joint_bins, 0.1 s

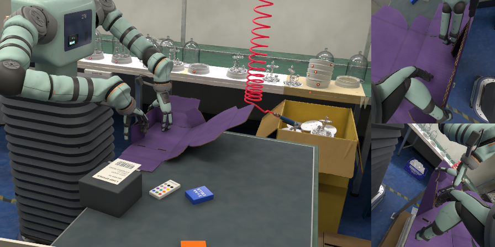R joints 41 69 -54 113 101 -53 -18, 404 -200 874, 1 0 -100, 29 96 0, 69, tips 13 -2 105, 17 79 106, 3 81 106. L joints 57 9 -51 82 83 -119 80, 420 -43 867, -44 22 -87, -77 39 50, 81, tips 13 7 103, 18 -88 105, 3 -89 105. Torso joints 280. Base. Camera 899 -1275 1416, -26 88 -39, 95 30 4

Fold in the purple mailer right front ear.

128 129 129 127 131 127 125 220 128 128 128 128 128 128 128 128 128 128 128 128 128 128 128 128 255 128 128 128 128 128 128 128 128 128 128 128 128 128
